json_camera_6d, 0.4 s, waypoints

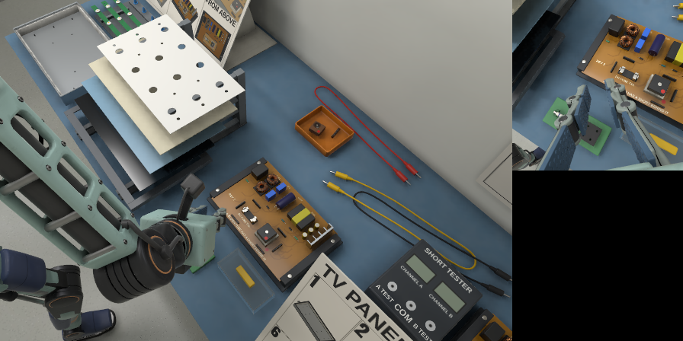R -83 81 714, 18 -9 98, 98 10 -17, 24. Base. Camera 754, 0 -52 -85
{"arm": {"position": [-0.083, 0.081, 0.714], "rotation": [0.085, -0.991, -0.106, 0.979, 0.103, -0.174], "gripper": 0.024}, "base": [0.000, 0.000, 0.000]}

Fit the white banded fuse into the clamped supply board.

{"arm": {"position": [-0.137, 0.079, 0.723], "rotation": [-0.248, -0.969, 0.015, 0.967, -0.246, 0.068], "gripper": 0.024}, "base": [0.000, 0.000, 0.000]}
